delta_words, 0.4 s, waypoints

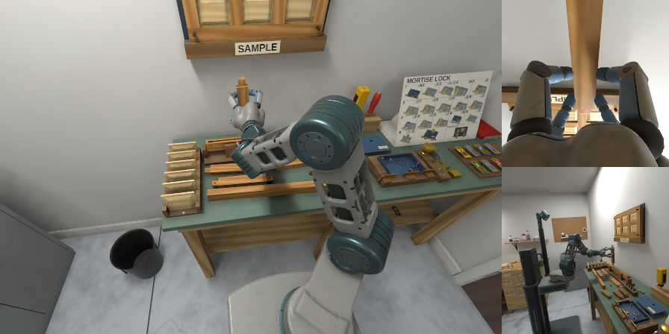R -26 430 690, -17 5 98, -74 -67 -9, 55, tips 0 -38 156, 36 0 156, 0 36 156, -38 0 156. Base. Head -9 49. Camera 655, 0 75 66, 100 0 0

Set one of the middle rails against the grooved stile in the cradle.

R down 16 near 4 tipaway 2 tipleft 3 close 14t500521492i466500484m500466484r535500483 B499500499
